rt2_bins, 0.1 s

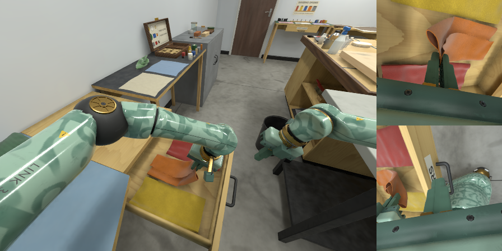R 462 -276 868, 14 34 -93, -36 -86 -37, 0. L 467 -47 807, 14 32 -94, 38 86 34, 4. Base. Head -3 43. Camera 184 -5 1295, 73 -4 -68, -5 -100 0

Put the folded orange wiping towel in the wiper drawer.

0 128 128 128 128 128 128 254 127 125 124 124 129 128 244 128 128 128 128 128
